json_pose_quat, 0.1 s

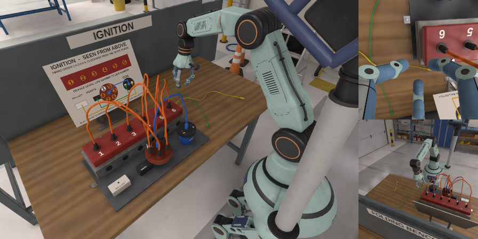R 530 -107 1057, -1 18 -98, 69 72 12, 34, tips 0 -25 147, 22 13 147, -21 13 147. Base. Camera 32 579 1621, 43 -58 -69, -80 -60 1
{"arm": {"position": [0.530, -0.107, 1.057], "rotation": [0.036, -0.367, -0.926, -0.081], "gripper": 0.034, "thumb": [0.000, -0.025, 0.147], "index": [0.022, 0.013, 0.147], "middle": [-0.021, 0.013, 0.147]}, "base": [0.000, 0.000, 0.000]}

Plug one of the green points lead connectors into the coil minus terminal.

{"arm": {"position": [0.517, -0.110, 1.050], "rotation": [0.034, -0.440, -0.895, -0.069], "index": [0.022, 0.013, 0.146]}}
